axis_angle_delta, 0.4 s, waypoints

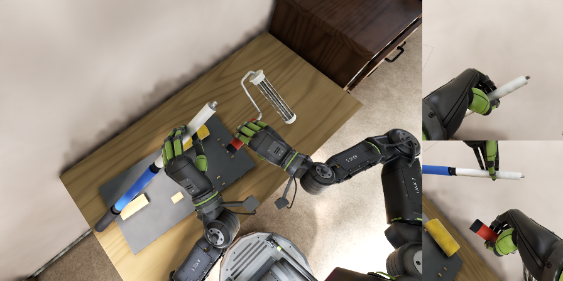R 521 -173 1062, 75 -3 -67, 64 30 71, 25, tips 15 27 124, 21 67 126, 3 67 125, -13 65 121, -27 62 109. L 583 -33 1197, 78 -61 -15, -52 -51 -68, 18, tips 15 -30 124, 20 -63 125, 4 -62 125, -12 -63 122, -28 -61 109. Base. Camera 387 64 1668, 29 -25 -92, -66 -76 0

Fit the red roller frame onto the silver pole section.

right position: -0.2 -9.9 1.8; rotation: -0.64 -0.17 -0.75 10.4; gripper: 1.0; thumb: -0.2 3.8 -1.7; index: 0.0 -2.6 -0.9; middle: 0.1 -1.0 -0.4; ring: 0.1 -0.4 -0.1; little: 0.0 0.0 0.0
left position: -1.5 -6.0 -6.6; rotation: 0.71 -0.62 0.34 11.5; gripper: 0.3; thumb: 0.0 -3.4 -1.5; index: 0.0 1.8 -0.6; middle: 0.1 1.2 -0.6; ring: -0.1 0.5 -0.2; little: 0.0 0.1 0.0
base: 0.0 0.0 0.0
